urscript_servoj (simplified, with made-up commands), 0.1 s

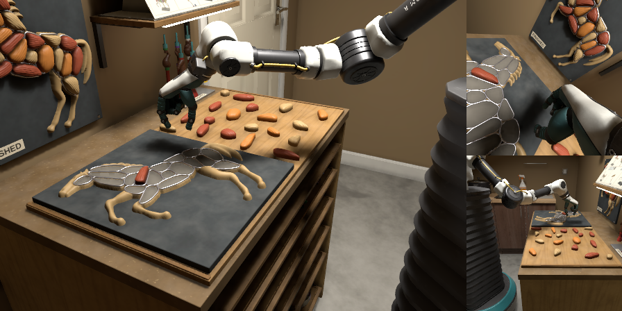R joints 14 40 83 21 -66 32, 489 -547 92, 1 0 -100, 83 -55 1, 23, tips 15 21 124, 15 73 125, 7 44 74, -10 40 66, -21 39 60. Torso joints 443. Base. Camera 684 309 471, -32 -82 -47, -93 37 -1
servoj([0.2386, 0.7055, 1.4516, 0.3578, -1.1476, 0.5559])
rq_move(195)
set_thumb([0.015, 0.021, 0.124])
set_index([0.015, 0.073, 0.125])
set_middle([0.007, 0.044, 0.074])
set_ring([-0.010, 0.040, 0.066])
set_little([-0.021, 0.039, 0.060])
set_torso([0.443])
set_base([0.000, 0.000, 0.0000])

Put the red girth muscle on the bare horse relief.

servoj([0.0779, 0.8757, 1.4823, 0.4928, -1.0458, 0.6527])
set_index([0.014, 0.073, 0.125])
set_middle([0.007, 0.043, 0.074])
set_little([-0.021, 0.039, 0.059])
set_base([0.000, 0.000, 0.0004])
